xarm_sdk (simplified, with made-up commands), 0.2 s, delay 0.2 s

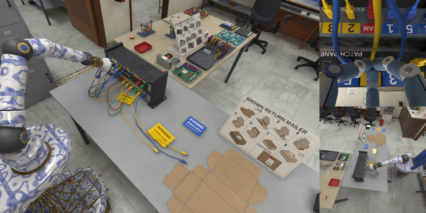R 716 234 186, 75 1 -66, 32 87 38, 0, tips 0 -9 145, 8 4 145, -4 2 144. Base. Camera 167 -582 944, 52 38 -77, 67 -74 8
arm.set_servo_cartesian([715.6, 234.4, 186.4, 150.0, 40.7, 139.4])
arm.set_gripper_position(0)
arm.move_thumb(0.0, -9.3, 145.5)
arm.move_index(7.8, 3.7, 145.3)
arm.move_middle(-4.3, 2.2, 143.9)
base.move(0.0, 0.0, 0.0)

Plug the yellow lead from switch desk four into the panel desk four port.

arm.set_servo_cartesian([729.5, 234.9, 183.4, 149.6, 41.0, 139.2])
arm.move_thumb(0.0, -4.9, 143.6)
arm.move_index(1.8, 1.6, 142.4)
arm.move_middle(-1.8, 1.1, 142.9)
